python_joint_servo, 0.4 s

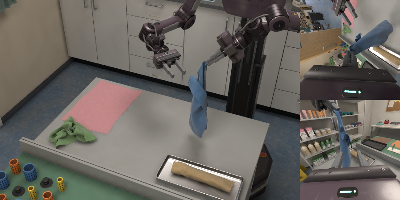R joints -8 19 21 103 -70 6 18, 497 -195 1143, 61 77 -18, 79 -62 0, 44. L joints 73 35 -66 101 -56 -6 -24, 554 -50 1270, 32 -70 -64, -2 67 -74, 2. Torso joints 944. Base. Camera 1772 272 2069, -71 -33 -62, -41 91 -1
right.servo_j([-0.144, 0.335, 0.364, 1.801, -1.214, 0.097, 0.317])
right.gripper.move(0.044)
left.servo_j([1.274, 0.619, -1.152, 1.768, -0.971, -0.113, -0.421])
left.gripper.move(0.002)
torso.move(0.944)
base.move(0.000, 0.000, 0.000)

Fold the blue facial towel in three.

left.servo_j([1.274, 0.619, -1.152, 1.769, -0.971, -0.113, -0.422])
left.gripper.move(0.000)
